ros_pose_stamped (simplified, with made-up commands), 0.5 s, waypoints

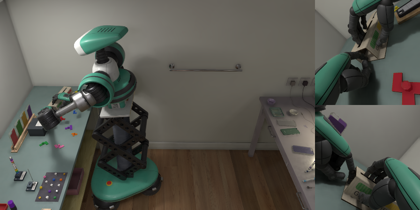R 460 -145 40, 61 -10 -79, 78 -12 61, 38, tips 15 24 124, 21 78 126, 4 76 125, -13 78 121, -28 74 109. L 487 -59 -8, 9 -25 -96, -36 89 -26, 0, tips 33 -78 94, 29 -110 121, 5 -40 64, -10 -37 59, -22 -37 54. Base. Camera -362 1464 1322, 4 -79 -61, -100 -5 0
right_pose: {position: {x: 0.4598, y: -0.1449, z: 0.0402}, orientation: {x: 0.719, y: 0.615, z: 0.208, w: 0.249}}
right_gripper: {position: 0.0380}
right_thumb: {thumb_x: 0.0153, thumb_y: 0.0243, thumb_z: 0.1240}
right_index: {index_x: 0.0213, index_y: 0.0782, index_z: 0.1256}
right_middle: {middle_x: 0.0040, middle_y: 0.0763, middle_z: 0.1254}
right_ring: {ring_x: -0.0126, ring_y: 0.0781, ring_z: 0.1214}
right_little: {little_x: -0.0275, little_y: 0.0739, little_z: 0.1093}
left_pose: {position: {x: 0.4868, y: -0.0593, z: -0.0082}, orientation: {x: -0.188, y: 0.973, z: -0.131, w: 0.023}}
left_gripper: {position: 0.0000}
left_thumb: {thumb_x: 0.0329, thumb_y: -0.0778, thumb_z: 0.0944}
left_index: {index_x: 0.0289, index_y: -0.1100, index_z: 0.1207}
left_middle: {middle_x: 0.0052, middle_y: -0.0404, middle_z: 0.0641}
left_ring: {ring_x: -0.0099, ring_y: -0.0374, ring_z: 0.0585}
left_little: {little_x: -0.0216, little_y: -0.0375, little_z: 0.0544}
base: {forward: 0.0000, left: 0.0000, turn_left: 0.000}

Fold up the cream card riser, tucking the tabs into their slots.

right_pose: {position: {x: 0.4629, y: -0.1458, z: 0.0353}, orientation: {x: 0.714, y: 0.612, z: 0.218, w: 0.261}}
right_gripper: {position: 0.0348}
right_thumb: {thumb_x: 0.0152, thumb_y: 0.0253, thumb_z: 0.1240}
right_index: {index_x: 0.0212, index_y: 0.0749, index_z: 0.1255}
right_middle: {middle_x: 0.0039, middle_y: 0.0759, middle_z: 0.1248}
right_ring: {ring_x: -0.0126, ring_y: 0.0786, ring_z: 0.1214}
right_little: {little_x: -0.0276, little_y: 0.0741, little_z: 0.1093}
left_pose: {position: {x: 0.4877, y: -0.0561, z: -0.0202}, orientation: {x: -0.188, y: 0.976, z: -0.109, w: 0.020}}
left_thumb: {thumb_x: 0.0329, thumb_y: -0.0779, thumb_z: 0.0950}
left_index: {index_x: 0.0268, index_y: -0.0937, index_z: 0.1248}
left_middle: {middle_x: 0.0052, middle_y: -0.0399, middle_z: 0.0644}
left_ring: {ring_x: -0.0099, ring_y: -0.0375, ring_z: 0.0582}
left_little: {little_x: -0.0216, little_y: -0.0367, little_z: 0.0552}
